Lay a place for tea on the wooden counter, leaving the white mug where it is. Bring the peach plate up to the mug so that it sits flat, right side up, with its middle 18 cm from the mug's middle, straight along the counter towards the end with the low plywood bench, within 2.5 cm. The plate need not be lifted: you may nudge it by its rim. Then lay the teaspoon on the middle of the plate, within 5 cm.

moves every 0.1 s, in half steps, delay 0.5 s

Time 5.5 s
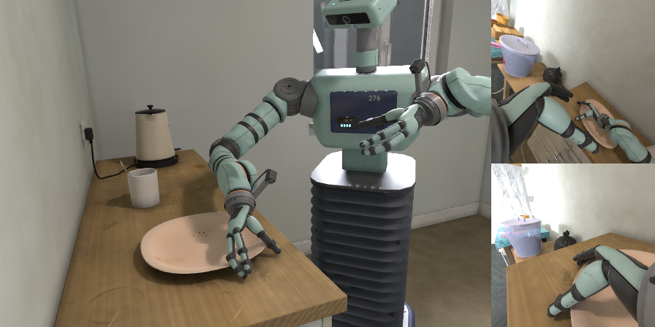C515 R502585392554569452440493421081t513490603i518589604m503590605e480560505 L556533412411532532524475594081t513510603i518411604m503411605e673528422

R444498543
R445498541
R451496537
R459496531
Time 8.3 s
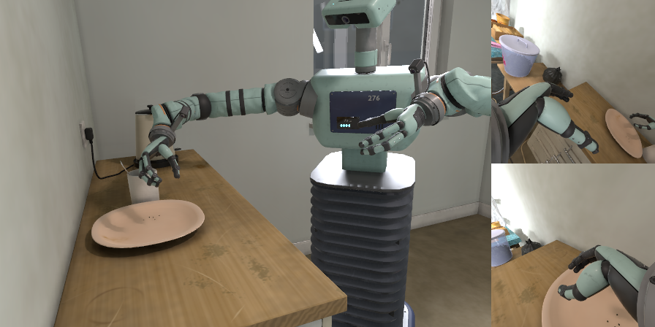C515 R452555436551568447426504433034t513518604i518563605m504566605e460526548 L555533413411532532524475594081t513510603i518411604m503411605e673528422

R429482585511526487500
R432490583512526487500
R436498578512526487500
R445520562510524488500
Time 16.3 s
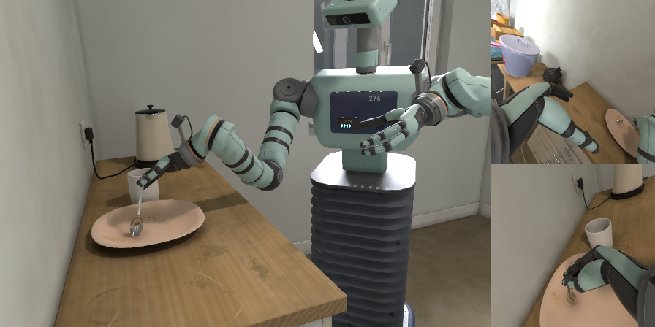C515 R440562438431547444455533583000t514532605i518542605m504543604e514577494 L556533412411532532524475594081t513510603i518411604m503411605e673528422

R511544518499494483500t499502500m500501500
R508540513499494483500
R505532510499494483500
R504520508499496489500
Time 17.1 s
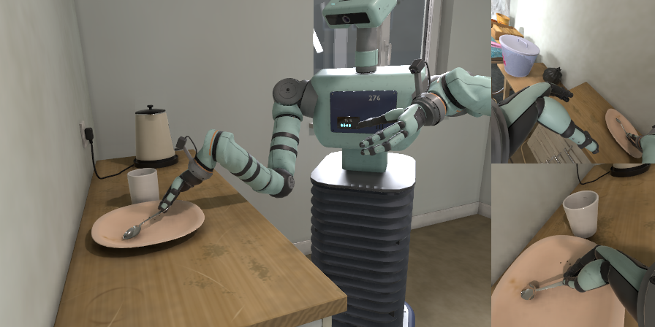C515 R446580447448560439458544579000t513533604i517541605m504544605e522584500 L555533412411532532524475594081t513510603i518411604m503411605e673528422

hold
hold
R497496501t501504498
hold
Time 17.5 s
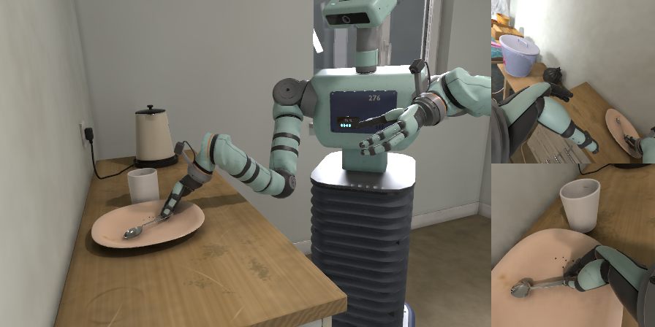C515 R447583448453562437459547578000t513533605i517541605m503545605e523585500 L555533412411532532524475594081t513510603i518411604m503411605e673528422

Ri500495498
R499498502
hold
Rt500503499i499497499
R501496503t500501500i500499500m500499500
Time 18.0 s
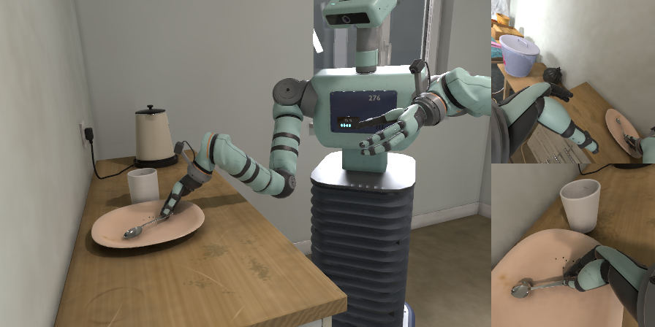C515 R446583447453562438459547578000t513533605i517541605m503545605e522584500 L556533412411532532524475594081t513510603i518411604m503411605e673528422

R501492503t500499500i500501500m500501500
R499492502t500499500i500501500m500502500
R499492502t500498500i500504501m500503500
R501490503t500498500i500504500m500503500
R501488503t500495500i501509501m500506500
R503476505t500489500i500515501m500511500e492496493
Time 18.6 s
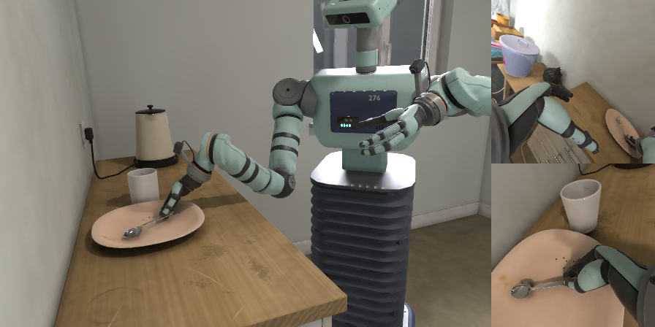C515 R446583447453562438459547578000t513532604i518541605m503545605e522584500 L555533412411532532524475594081t513510603i518411604m503411605e673528422

R507462511t500484500i500520501m500515500e490494493
R519450519t500484500i500521499m500516500e494494494
R532442525t501490500i500515499e498494493
R549438532m500505500e507494490
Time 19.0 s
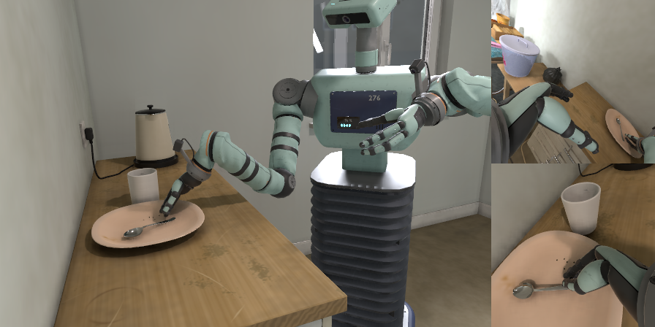C515 R446581448453562438459547578002t512530604i518541605m503548605e522584499 L555533412411532532524475594081t513510603i518411604m503411605e673528422

R562432536e519492485
R566432537t500499500e528486477
R559436538e539480470
R547450530e537478470
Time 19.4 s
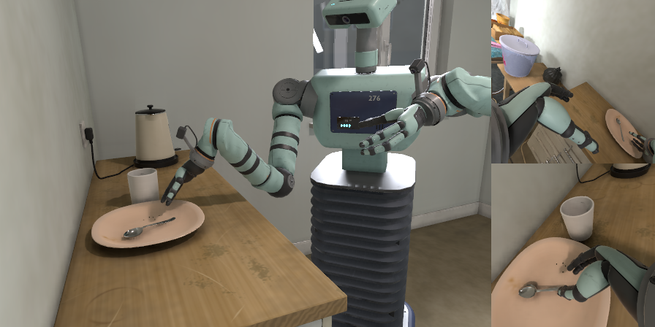C515 R449573450453562437459547578038t512513605i518563606m503565605e521583498 L555533412411532532524475594081t513510603i518411604m503411605e673528422

R533466521
R515482511
R503492503
hold
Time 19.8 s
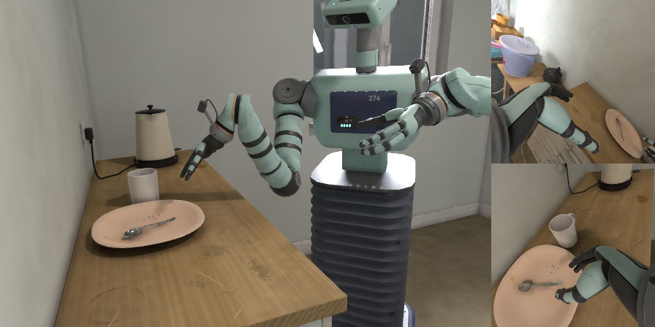C515 R462559458453562437458547578045t513510604i518568606m503568605e526581495 L556533412411532532524475594081t513510603i518411604m503411605e673528422

hold
hold
hold
hold
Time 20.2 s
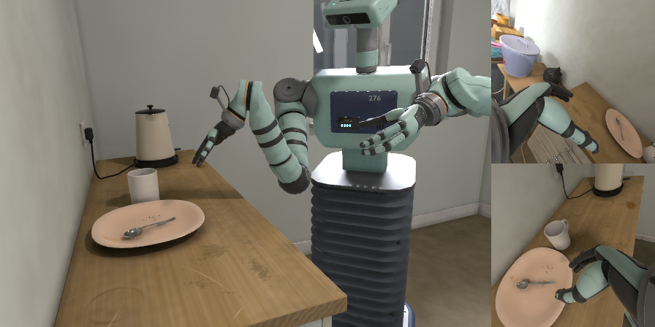C515 R469553461453562437459547578045t513510604i518568606m503568605e532578490 L556533412411532532524475594081t513510603i518411604m503411605e673528422

hold
hold
hold
hold
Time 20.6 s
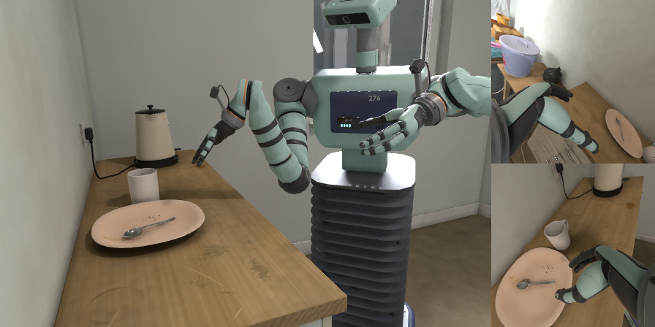C515 R468553461453562438459547578045t513510604i518568606m503568605e532578490 L556533412411532532524475594081t513510603i518411604m503411605e673528422

hold
hold
hold
hold
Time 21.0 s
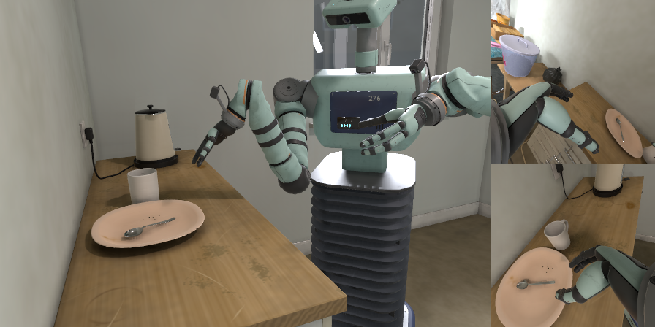C515 R468553461453562438459547578045t513510604i518568606m503568605e532578490 L556533412411532532524475594081t513510603i518411604m503411605e673528422

done
